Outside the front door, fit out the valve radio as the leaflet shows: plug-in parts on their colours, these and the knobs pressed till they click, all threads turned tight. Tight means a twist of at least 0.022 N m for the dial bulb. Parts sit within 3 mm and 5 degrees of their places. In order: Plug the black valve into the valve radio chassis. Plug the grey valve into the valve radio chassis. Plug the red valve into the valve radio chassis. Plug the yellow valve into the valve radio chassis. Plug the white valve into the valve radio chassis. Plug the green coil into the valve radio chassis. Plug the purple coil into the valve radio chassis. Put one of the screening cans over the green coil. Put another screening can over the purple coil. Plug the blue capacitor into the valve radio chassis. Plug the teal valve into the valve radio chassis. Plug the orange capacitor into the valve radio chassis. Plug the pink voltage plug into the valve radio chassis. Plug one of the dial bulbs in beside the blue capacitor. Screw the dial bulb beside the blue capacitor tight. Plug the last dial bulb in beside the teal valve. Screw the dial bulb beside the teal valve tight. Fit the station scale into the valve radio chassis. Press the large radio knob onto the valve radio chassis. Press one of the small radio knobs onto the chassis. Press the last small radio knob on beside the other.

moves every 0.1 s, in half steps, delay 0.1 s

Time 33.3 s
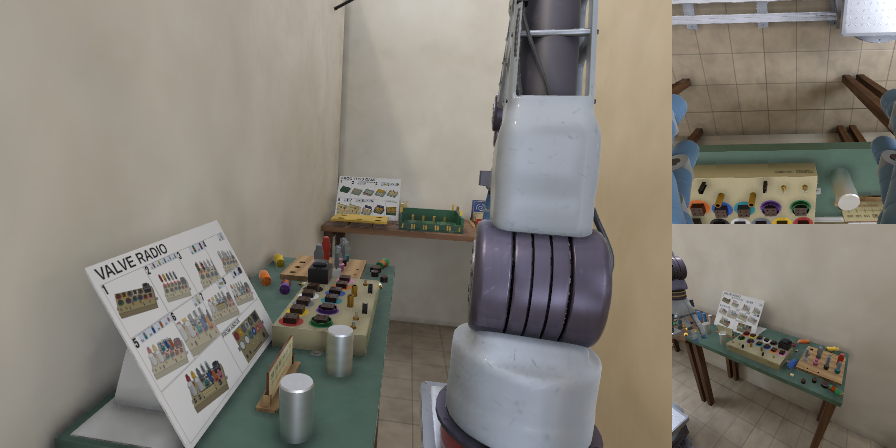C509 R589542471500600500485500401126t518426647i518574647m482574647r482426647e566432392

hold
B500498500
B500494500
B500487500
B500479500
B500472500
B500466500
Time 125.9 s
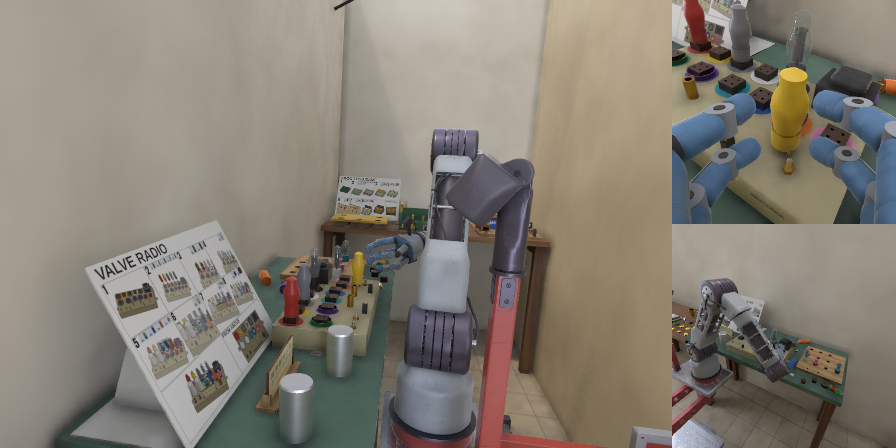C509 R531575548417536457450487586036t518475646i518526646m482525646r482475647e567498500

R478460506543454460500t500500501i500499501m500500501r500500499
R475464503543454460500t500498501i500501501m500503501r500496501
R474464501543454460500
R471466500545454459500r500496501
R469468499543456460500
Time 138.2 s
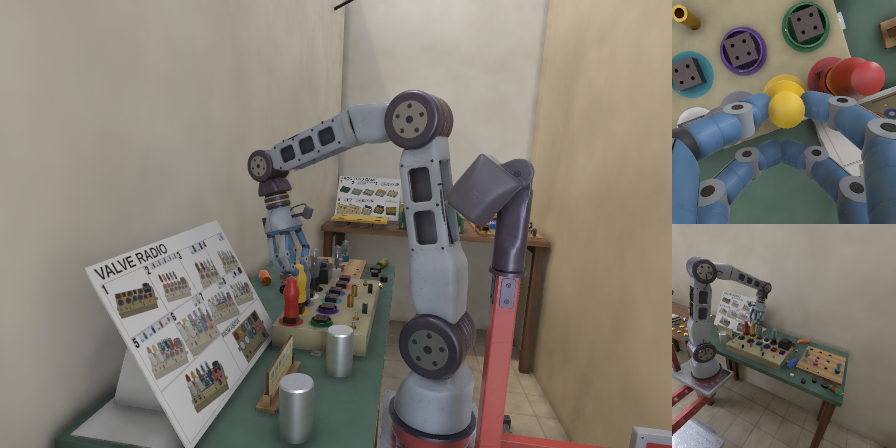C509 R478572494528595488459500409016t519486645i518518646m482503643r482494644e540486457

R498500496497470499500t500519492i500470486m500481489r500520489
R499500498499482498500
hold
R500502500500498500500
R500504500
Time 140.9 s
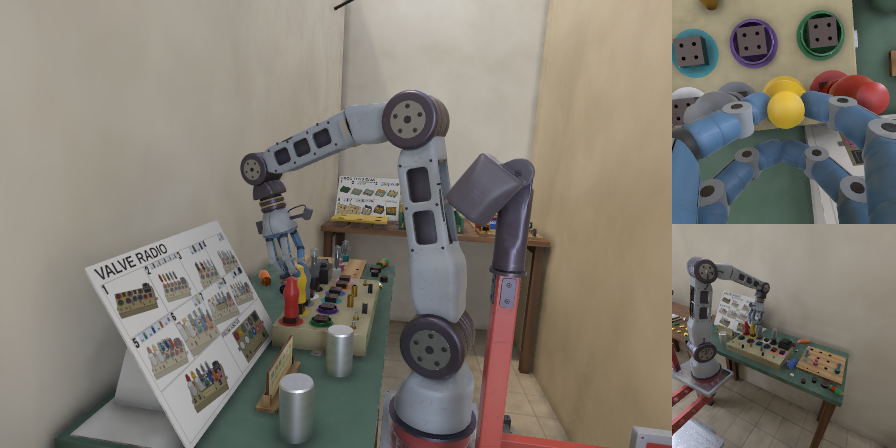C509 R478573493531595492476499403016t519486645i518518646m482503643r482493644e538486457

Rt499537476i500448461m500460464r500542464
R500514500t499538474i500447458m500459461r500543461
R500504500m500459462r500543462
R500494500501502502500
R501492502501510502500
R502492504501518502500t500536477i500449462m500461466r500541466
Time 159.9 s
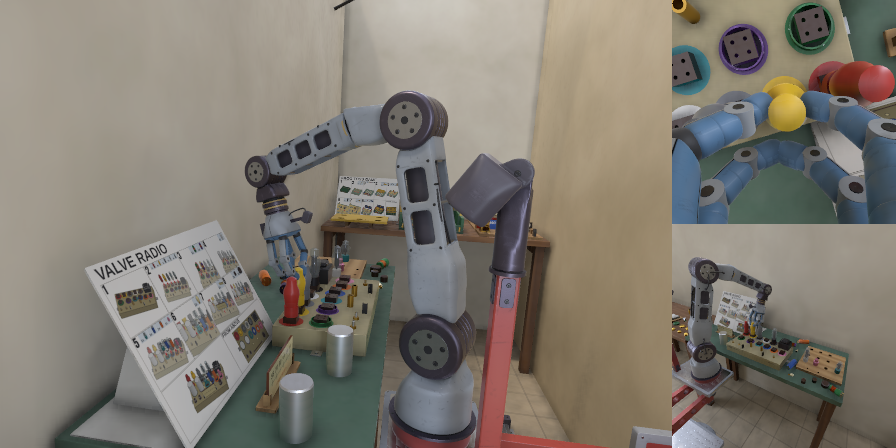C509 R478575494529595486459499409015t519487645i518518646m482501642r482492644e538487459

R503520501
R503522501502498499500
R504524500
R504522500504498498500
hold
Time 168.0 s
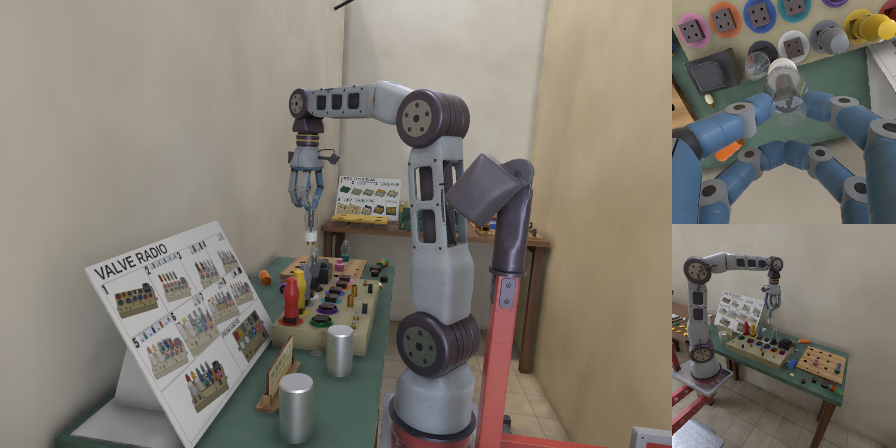C509 R482540525500600501460501409016t518487645i518519646m482505642r482496642e548485457

R500610482
R500606491
R501584497500500500500
R500558500
R500528500
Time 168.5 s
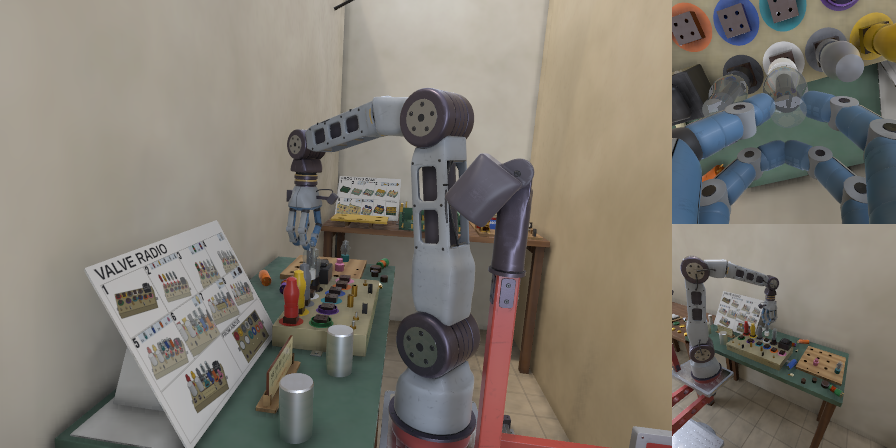C509 R482564522500600501460501409016t518487645i518519646m482505642r482496642e548485456

hold
Rt501537475i500447458
hold
hold
R502504504496500502500
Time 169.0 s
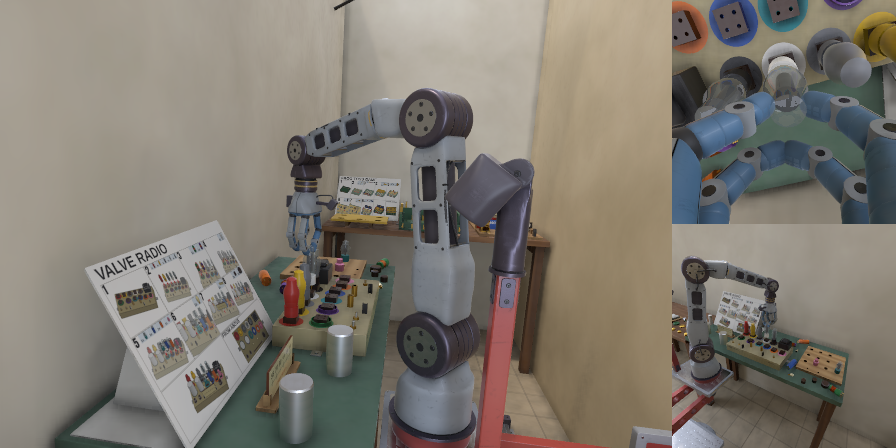C509 R482565522500600501460501409016t519487645i518519646m482505642r482496642e548485456

R503508507493500503500
R503510505493500503500
R501508502
R500506500
R500508500
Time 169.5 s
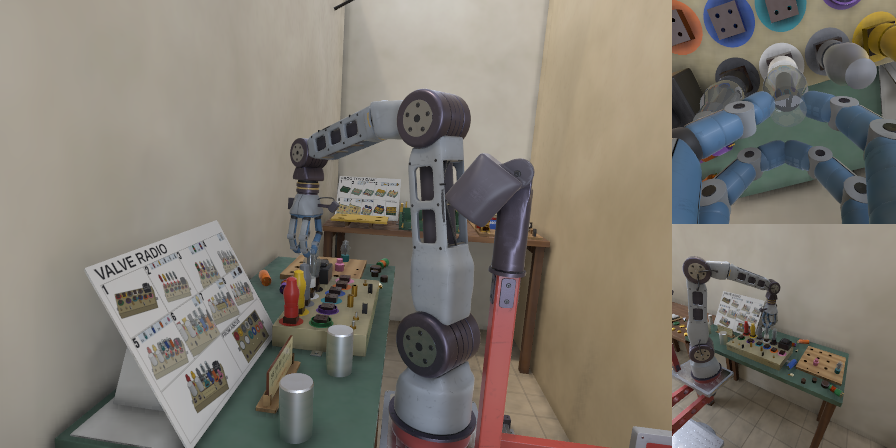C509 R483567523498600497460496409016t519487645i518519646m482505642r482496642e547485458

R500512500
R500516500
R500518500
Rt499536476
Rt499537475i500447460
R500516500500500500500
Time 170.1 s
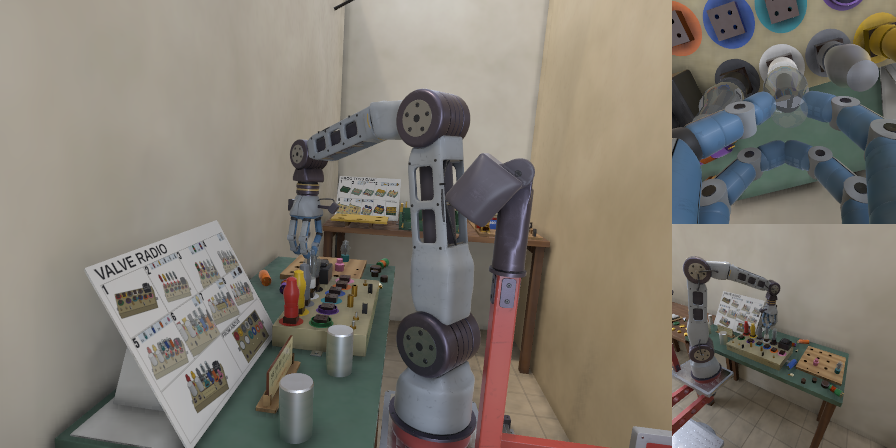C509 R483568523499600496460496409015t519488645i518519646m482505642r482496642e547485458

hold
R498514501
R498504501
R500494500
R500492500
R498494501
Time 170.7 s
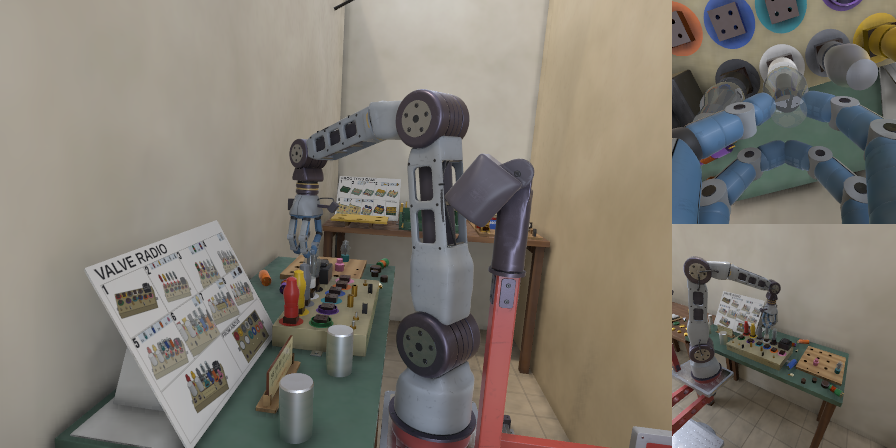C509 R483567523499600496460496409016t518487645i518519646m482505642r482496642e547486458

hold
R498502501
R500506500
R500508500
R500512500
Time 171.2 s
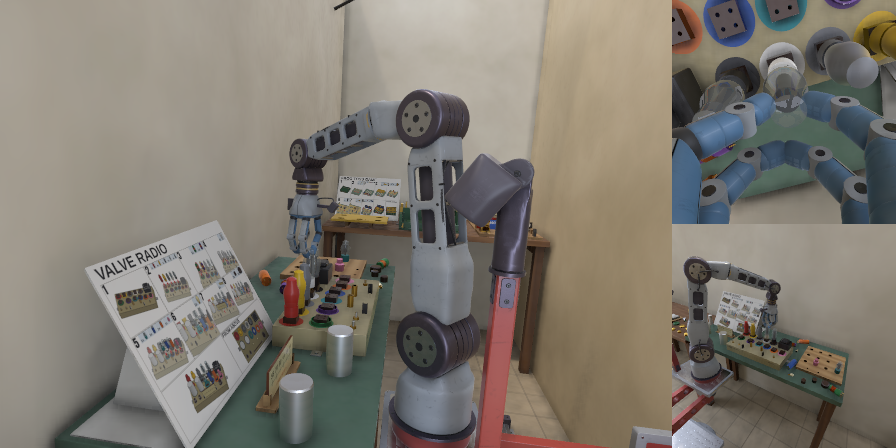C509 R482568523498600496460496409016t518487645i518519646m482505642r482496642e547486458

R500514500
R500514500
hold
hold
hold
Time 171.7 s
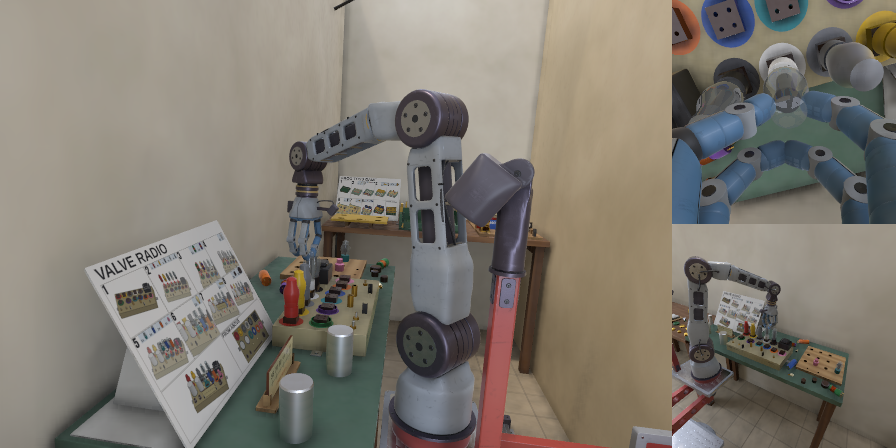C509 R482569523498600496460496408016t518487645i518519646m482505642r482496642e546486459

R500510500
R500514500
R499518498
R499520498
R500522500
R500524500
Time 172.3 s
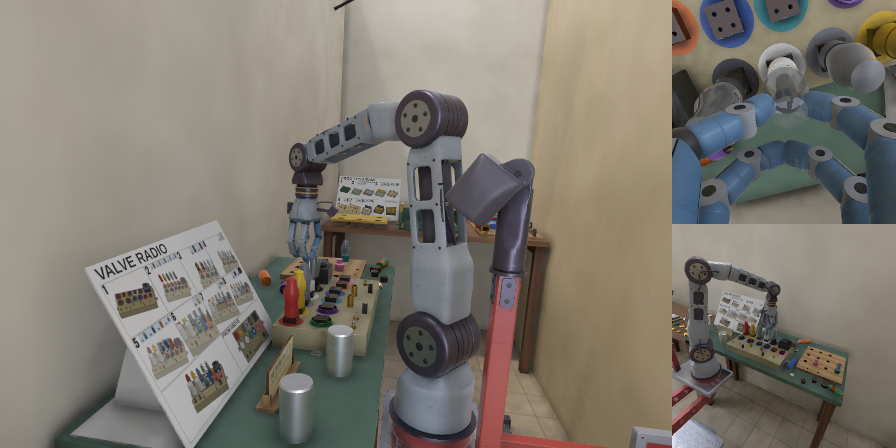C509 R482571523499600496460496408016t518487645i518519646m482505642r482496642e546486459

R500518500
hold
R500518500
hold
Rt501529483i500456474m500467476r500533476
R499508498t500511496i500483495m500487494r500513494
R500500500500500500500t500499500i500499500m500499500r500501500
R500500500i500500501m500500499r500500499
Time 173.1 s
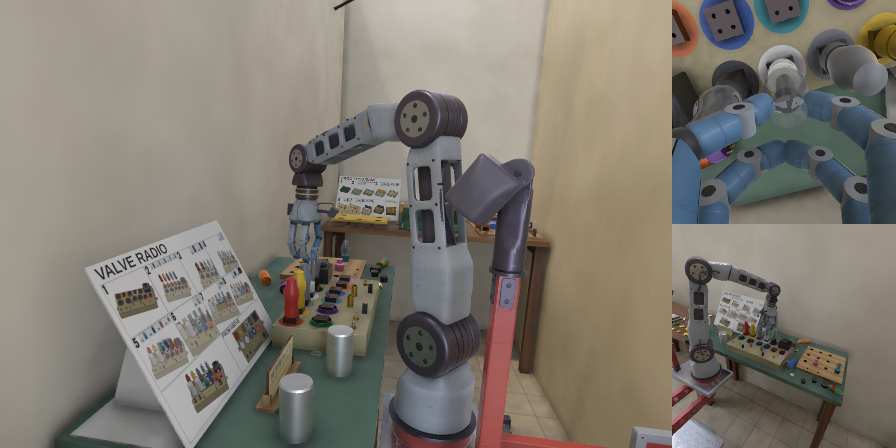C509 R483570523499600496460496408018t518486646i518520646m482506643r482495643e546486459

Rt500500499i500500499m500500499r500500499
Rt500500499i500500499m500500499r500500499
Rt500498500i500501500m500502500r500498500
Rt500494500i500505500m500509501r500491501
R500496500t500491501i500506500m500512502r500488502
R500476500t500494501i500504500m500512503r500488503
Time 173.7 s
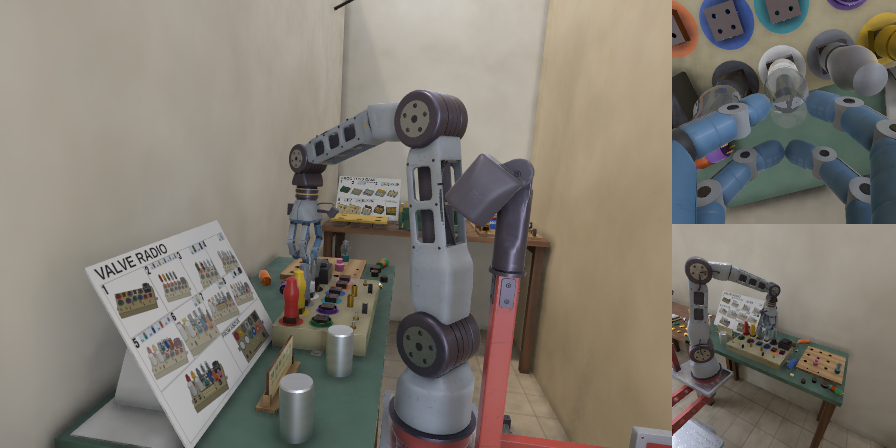C509 R483571523499600496460496408027t518481645i518524646m482512643r482489643e546486459

R501456502i500501500m500508502r500491502
R504448509t501497501i500503501m500509502r500491502
R509454520t501496500i500503500m500507501r500493501
R527470547i500502500
R543490577t500498500i500499500m500503500r500497500
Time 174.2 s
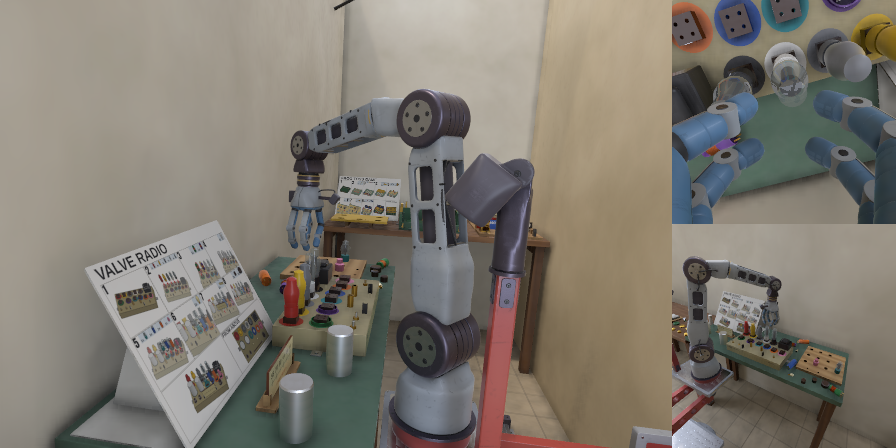C509 R484560526499600496460496408039t519474646i518529647m482525646r482475646e547486459

R556512600
R561524611
R565530615
R566530617504504500500
R565532615512520503500
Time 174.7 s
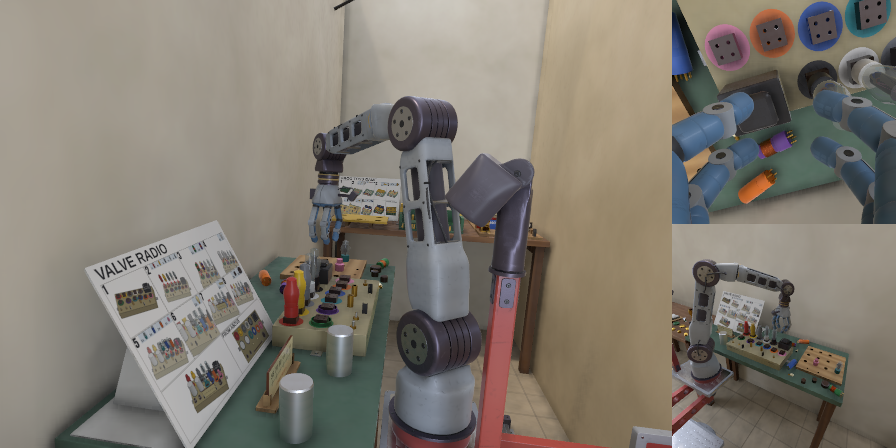C509 R499564552499600496460495409039t519472646i518528647m482527646r482473646e543489474

R566532613522538505500
R565532611529552506500
R565530611533558509500
R563530610536562510500
R561530606536564510500
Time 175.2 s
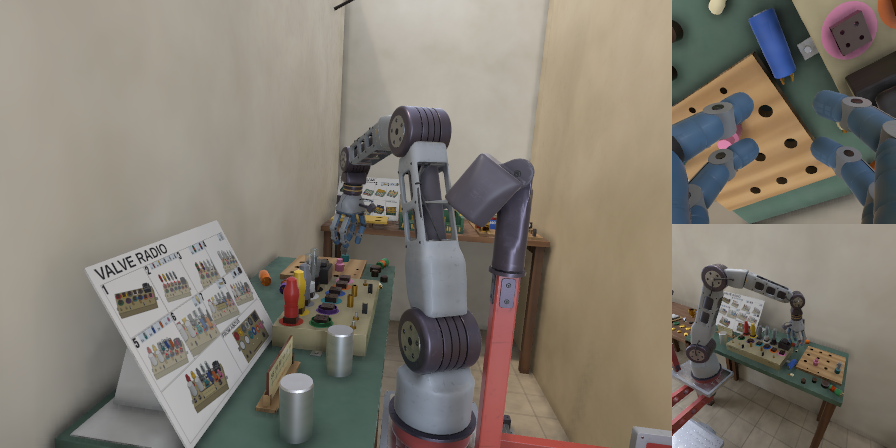C509 R515572582495598517428509431039t519472646i518528647m482527646r482473646e546491484

R557530602537566509500
R556530600537566509500
R553528599538564511500
R555530602536564512500
R556530606536564510500
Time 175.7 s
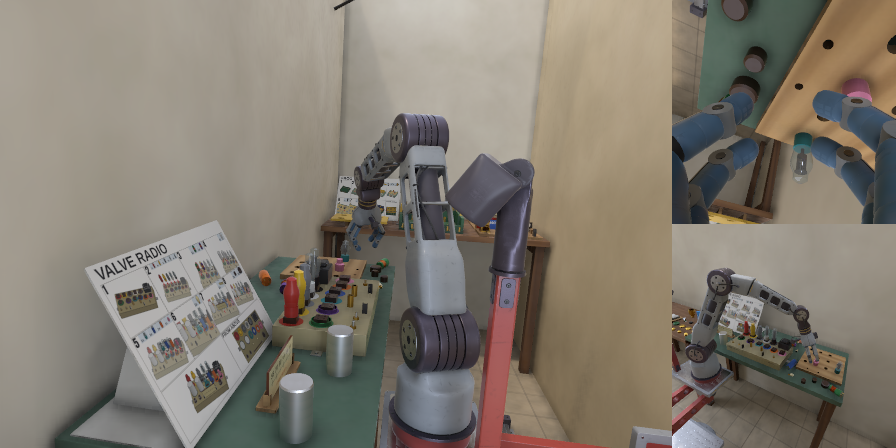C509 R530579609505588547402514484039t519472646i518528647m482527646r482473646e546495494

R555534609536564510500
R554540605533558509500
R549546596530552508500
R536548572523538507500
R519544544517524503500
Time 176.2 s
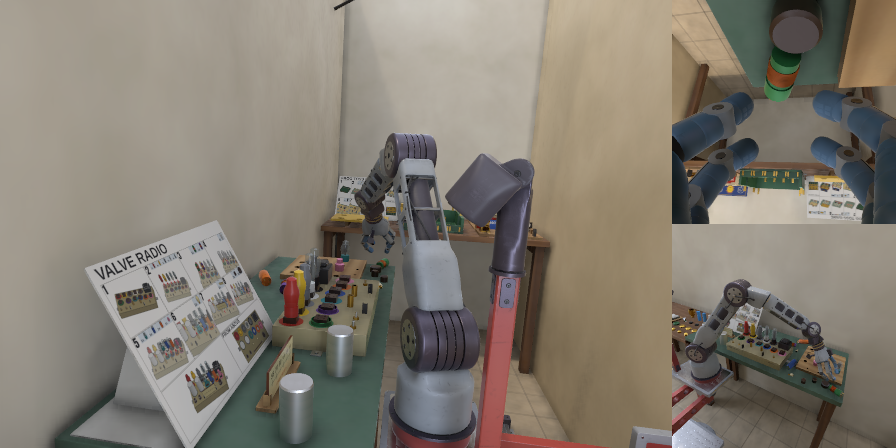C509 R545589636526575561407503536039t519472646i518528647m482527646r482473646e544507513

R507526519510512502500
hold
hold
hold
R497518499501506497500
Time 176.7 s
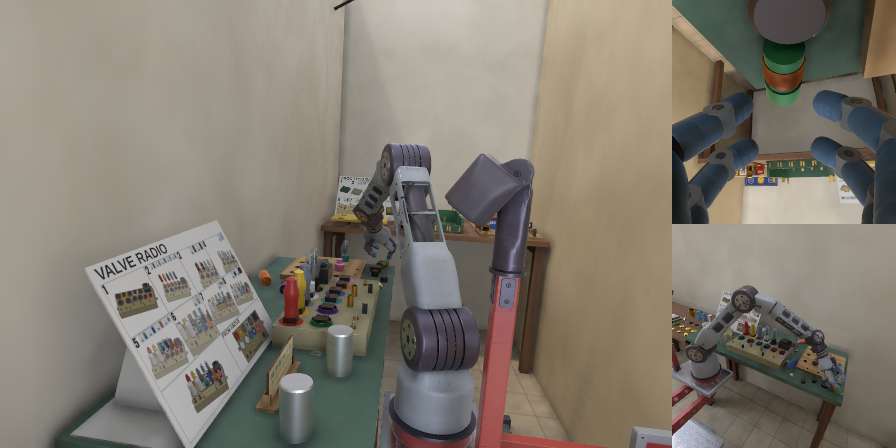C509 R547593639530572563410500543039t519472646i518528647m482527646r482473646e544510516

R496534500503508496500
R496544500504506498500
R500534500t500501500i500498500m500499500r500501500
R500524500t500505500i500495500m500495500r500505500
R500510500t500508500i500491500m500492500r500508500
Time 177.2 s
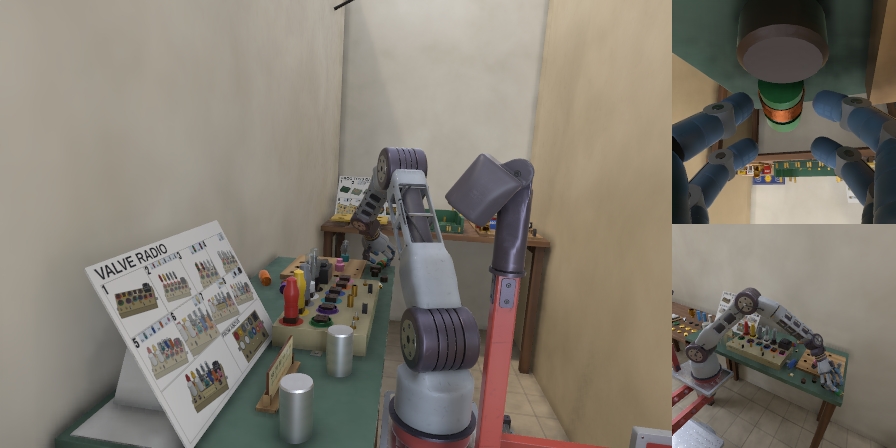C509 R546601639533570563412500547038t519473646i518527647m482527646r482473646e542513519

Rt500510500i500489500m500489500r500511500
Rt500504499i500493498m500493498r500507498
Rt500517493i500474488m500477490r500523490
Rt500529484i500457474m500463477r500537477
Rt500535479i500453467m500461472r500539472
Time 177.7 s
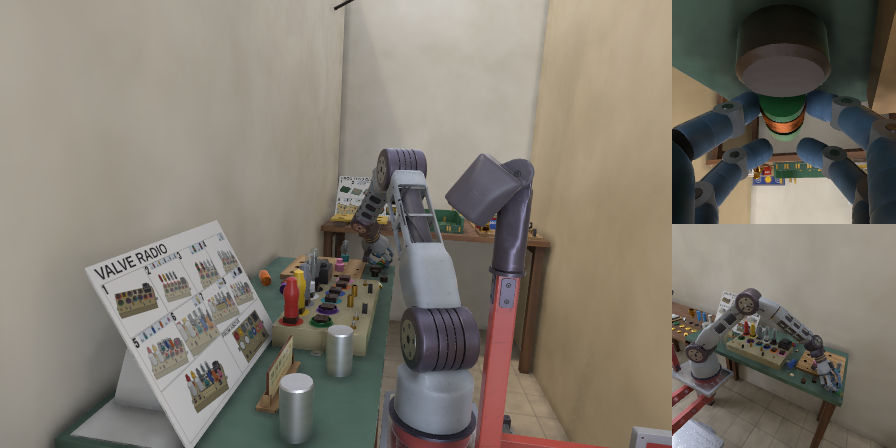C509 R546602639533570563412500547025t519479646i518520646m482508641r482492642e542513519

Ri500453468m500471480r500529479
Rt500536480i500450466m500469479r500531479
hold
hold
hold
R500478500
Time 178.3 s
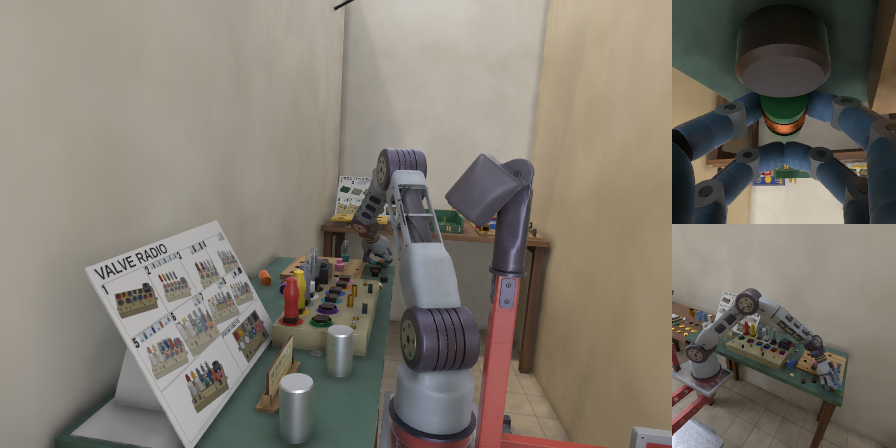C509 R546602639533570563412500547023t519481645i518520646m482505640r482495641e542513519

R499452498
R496418495
R490398487
R477384471
R463388453
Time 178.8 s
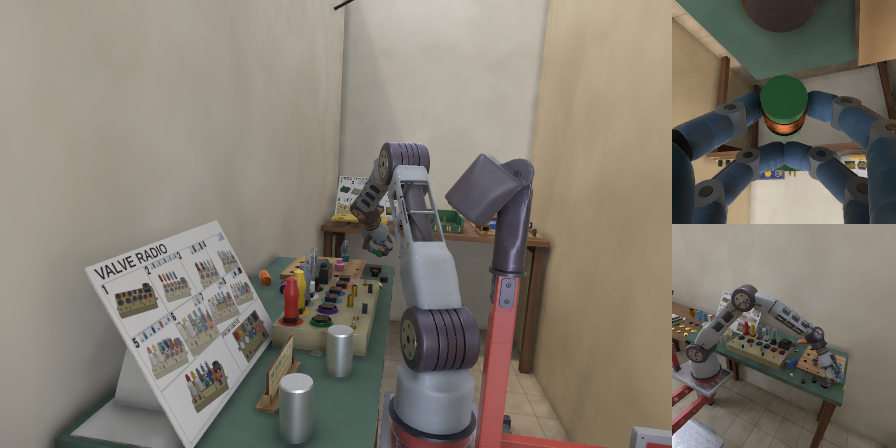C509 R545584638533570563412500547023t519481645i518520646m482505640r482495641e542506510

R447406434
R435428418
R427452406
R422470400
R422484395499500498500
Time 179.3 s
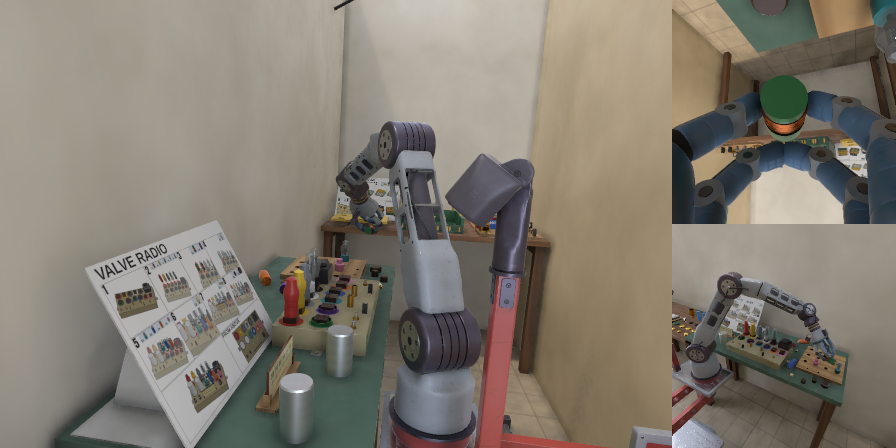C509 R530565618533570563412500547023t519481645i518520646m482505640r482495641e540495491

R423488392496496497500
R430490389490482487500
R436488387482466475500
R441488384477454469500
R447488381475448465500
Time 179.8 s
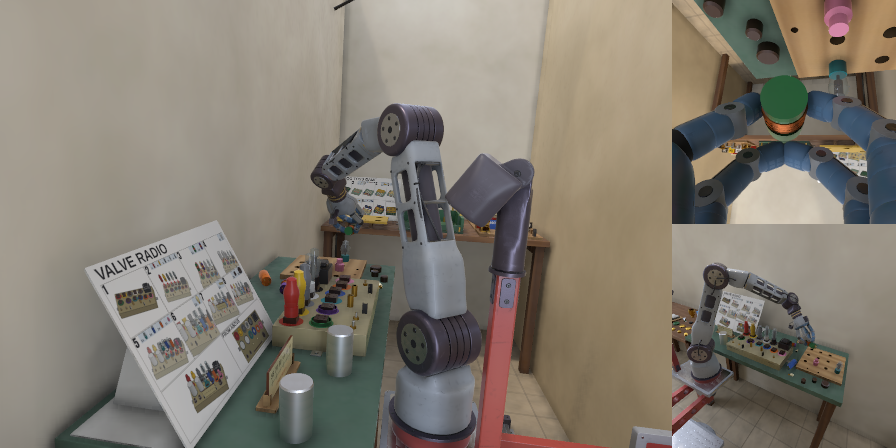C509 R512561589532571563406514532023t519481645i518520646m482505640r482495641e541488472

R455488384474446464500
R461488388475444461500
R468488394475444461500
R473488396477444460500
R475488399477444460500
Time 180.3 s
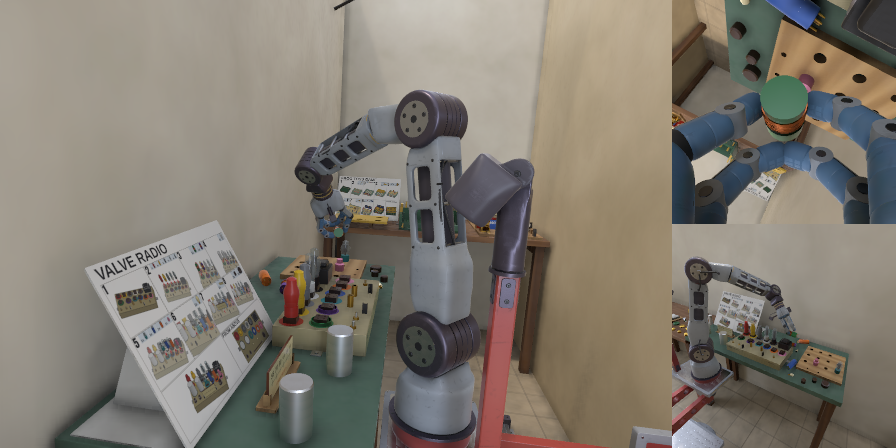C509 R502558560526574562414546481023t519481645i518520646m482505640r482495641e549485455

R477488400479442459500
R479490404479442459500
R480490406480444458500
R478490406480444458500
R480490406483444459500
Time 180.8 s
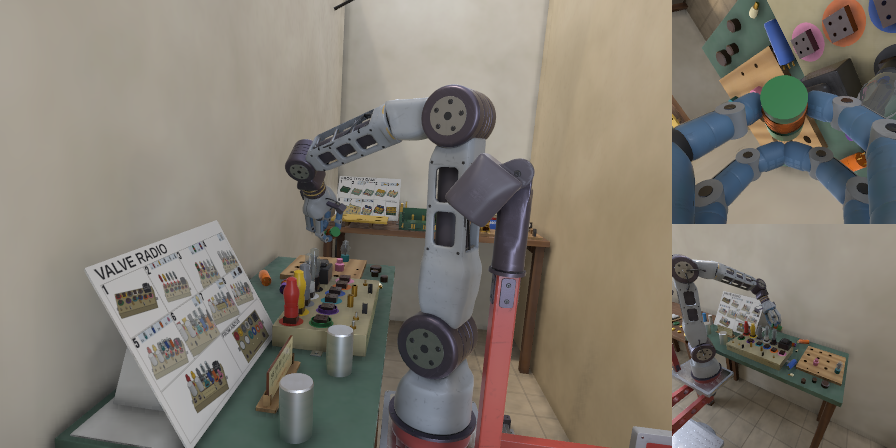C509 R496555535523576561456564437023t519481645i518520646m482505640r482495641e559485446

R480490406483444459500
R482488405484444457500
R484488406484442457500
R488488404486442456500
R490488403487444458500
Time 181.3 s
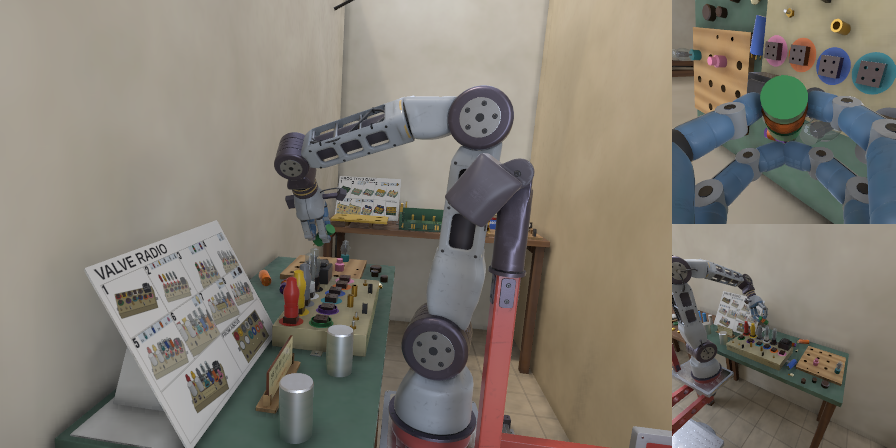C509 R492552511520576562516560422023t519481645i518520646m482505640r482495641e568485445

R493488400489444457500
R501486398490446456500
R508488399490446456500
R513506410491450458500
R514530423493454461500
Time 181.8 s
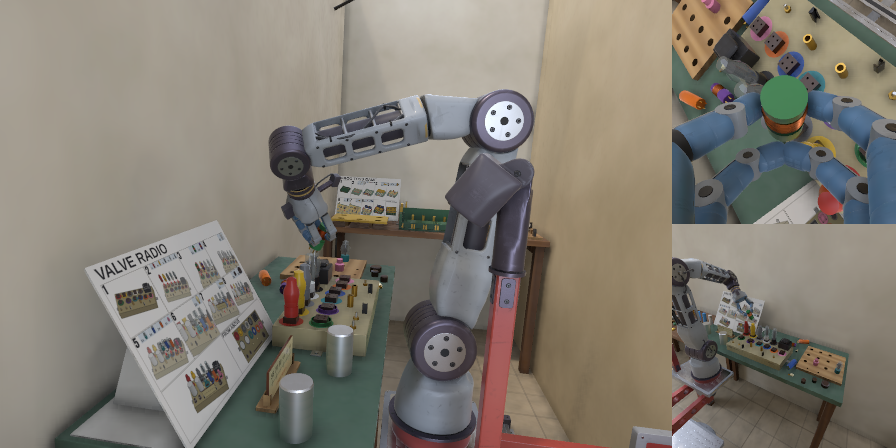C509 R493549485518573566570538439023t519481645i518520646m482505640r482495641e574486450

R511568439495454461500
R509598454494452459500
R507614472494454459500
R504608485495462465500
R502586495497476479500
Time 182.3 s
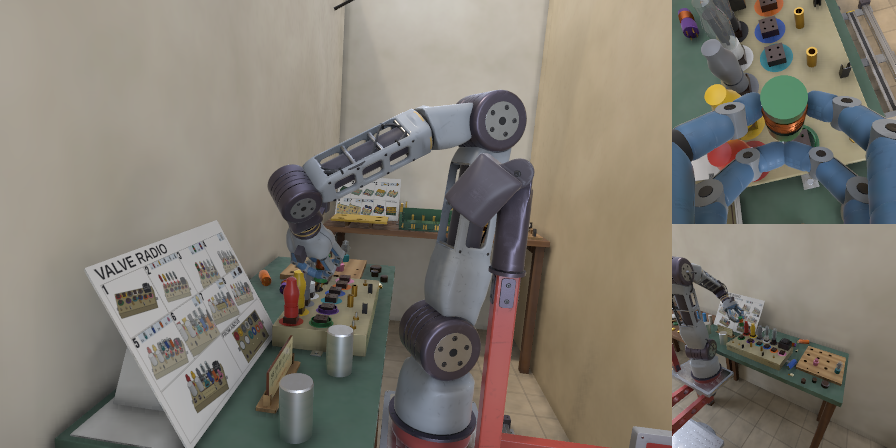C509 R495570473516570570596506473023t519481645i518520646m482505640r482495641e566485451

R501558497498490492500
R500528500
hold
R500500500
hold
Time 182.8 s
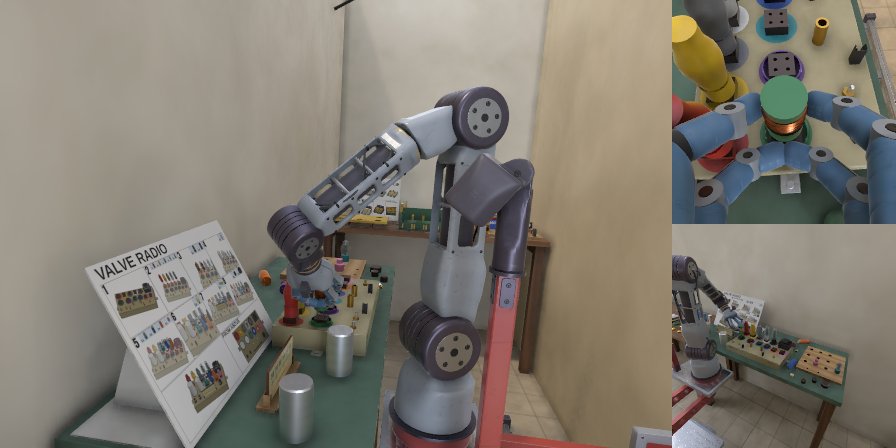C509 R495580473515569571598500480023t519481645i518520646m482505640r482495641e562485450

hold
R503502501498500501500
R503506501496498502500
R503506501
R501506502498500501500
R500508500
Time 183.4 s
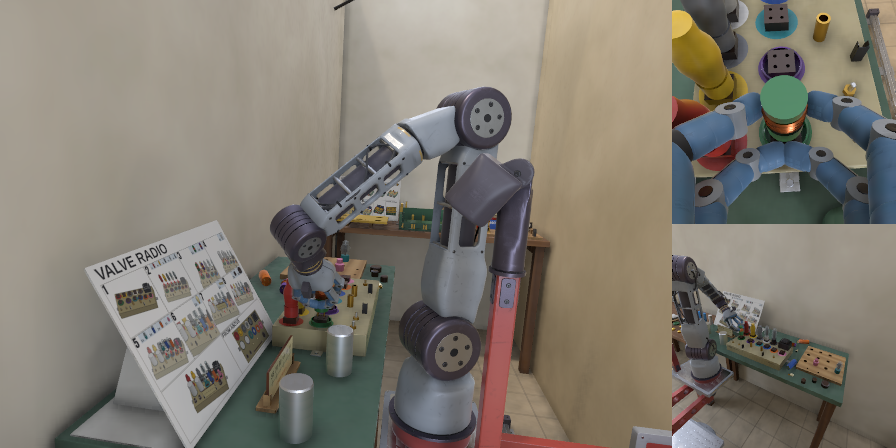C509 R496581473514570570598500481023t519481645i518520646m482505640r482495641e563485450

R500510500
R500510500
R500510500
hold
R500504500t500534481i500450465r500531477
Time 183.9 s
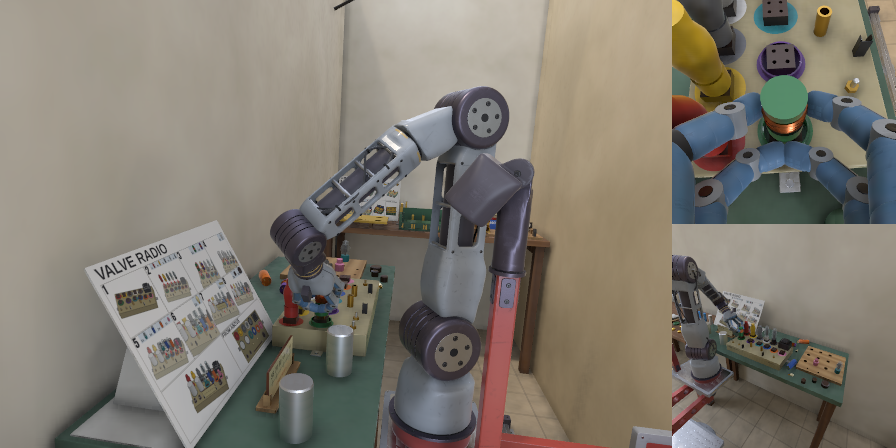C509 R496584473514571569598500480023t519481645i518520646m482505640r482495641e561485450

hold
R500500500
R500498500500498500500t500532483i501452468m500472480r500529480
R502500499500490500500t500527488i501458476m500478487r500522487
R504500498500480500500t500521493i501466484m500486493r500514493
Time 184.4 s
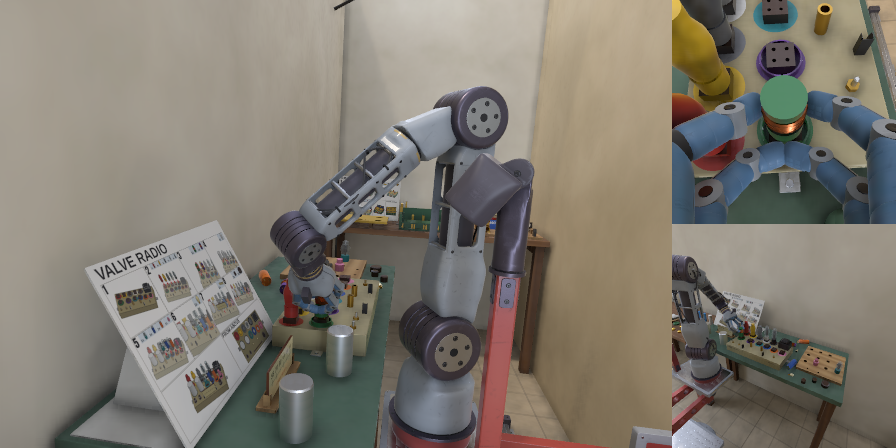C509 R496584473513571570598500481023t519481645i518520646m482505640r482495641e562485450

R506500499500476500500t500516495i501473488m500492497r500508496
R506500499500476500500t500514496i501477491m500496498r500505498
R503500501500484500500t499513496i501480493m500498499r500503499
R500500500t499512496i501483494m500499500r500501500
R497500499500512500500t499512496i501485495m500501500r500499500
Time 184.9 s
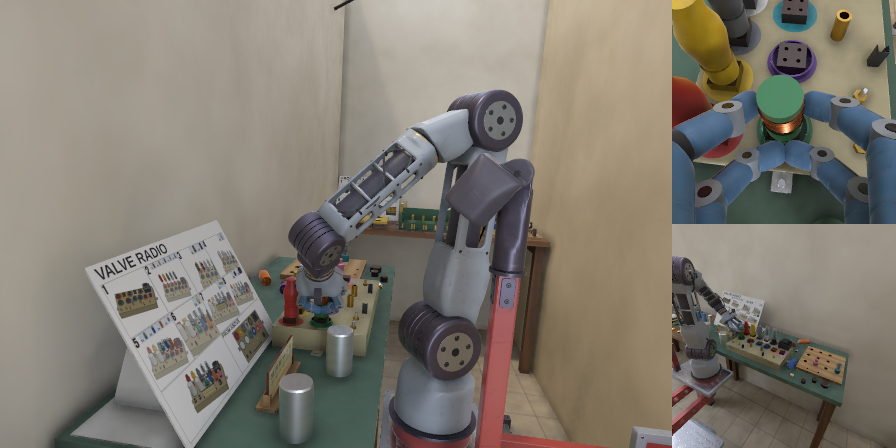C509 R496584473501571571600500498025t519478647i518519646m482506642r482494642e569486453

R496500500500526500500t499511496i501486495r500499500
R492500502499532498500i501487496m500501500r500499500
R492500502499534498500t500510497i501488496m500501501r500499501
R494500501500534500500i501488496m500502501r500499501
R495500503502532499500i501488496r500499501
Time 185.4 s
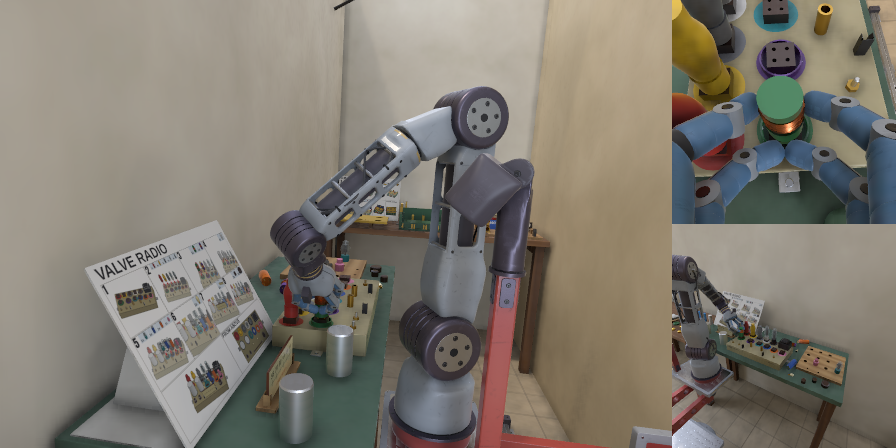C509 R495584473518571568597500475026t518478647i518520646m482508643r482492643e557485449

R496500502502520499500i501488496r500499500
hold
R502500499500492500500t500508497i501487496
R504500498500482500500i501487496
R505500497498476501500i501487495
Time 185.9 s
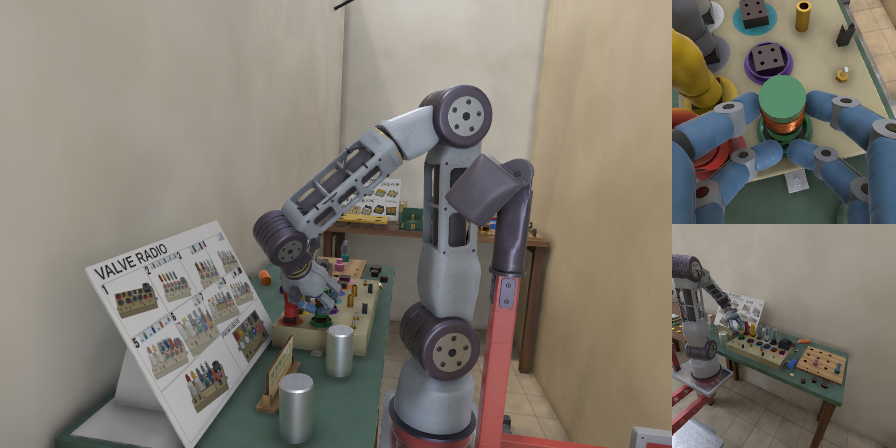C509 R495584473523570567594500467026t518479647i518521647m482509643r482491643e556485448

R506500499500476500500i501487496
R503500501500484500500
hold
hold
hold
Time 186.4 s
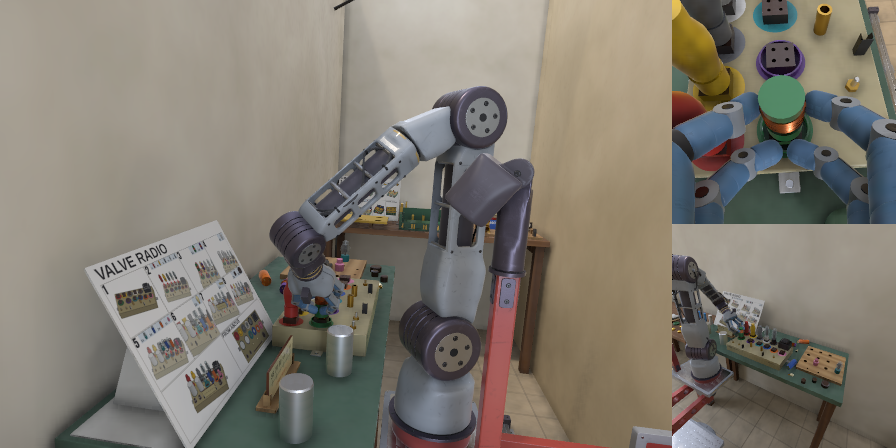C509 R496584473514570569598500480026t518479647i518521647m482509643r482491643e561485450

Rt500517494i501476490m500489495r500511495
Rt500529487i501461479m500475485r500525485
Rt500536480i501452468m500467477r500533477
Rt500535481i501453469m500471479r500529479
R500502500t500534482i501453471m500472481r500528481
R500508500t500532484i501454473m500473483r500526483
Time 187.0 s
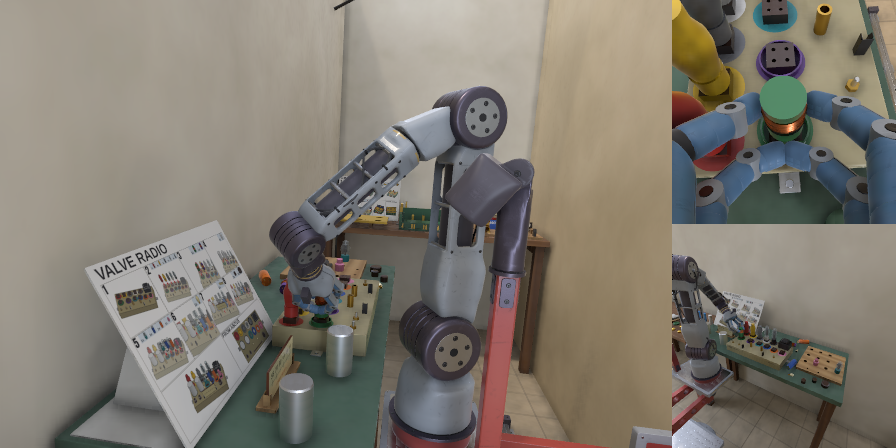C509 R496584473514570569598500480024t518481646i518520646m482505641r482495641e560485450

R501510502t500531484i501455473m500474483
R501512502i501456474m500475484r500525484
R501514502t500530485i501456475r500524485
R501516502
R502516504
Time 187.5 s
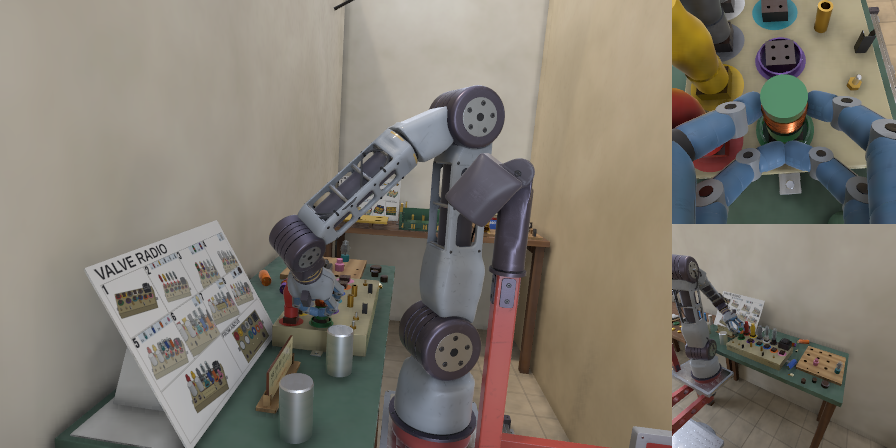C509 R496585473514570570598500480024t519481646i518521646m482505641r482495641e559485449

R502516504
hold
Rt499530485r500525484
hold
R502512504
R501506502
R502498499
R501494497
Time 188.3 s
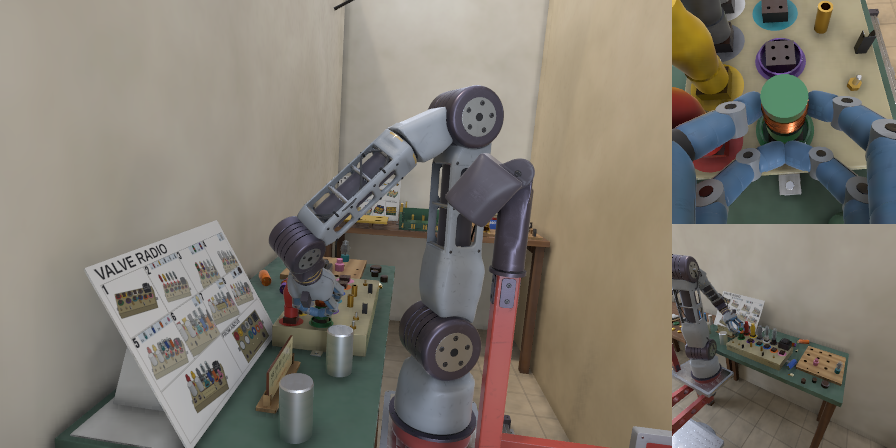C509 R496585473514570570598500480024t519481646i518521646m482505641r482495641e559485449

R501492497
hold
hold
R499496498t500524490i500466484m500481490r500519490
R500498500t500508497i500488496m500493497r500507497
R500498500500500500500t500499500i500499500m500499500r500501500
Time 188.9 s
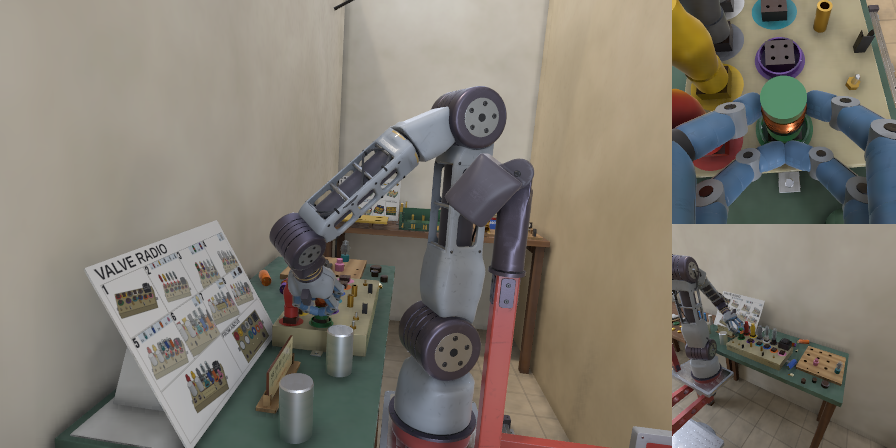C509 R496585473514571569598500480025t518480646i518521647m482505642r482495642e560485450

Ri500501500m500500499r500500499
Rm500500499r500500499
R500496500t500500499i500500499m500500499r500500499
R500478500t500498500i500502500m500502500r500498500
R500452500i500500499
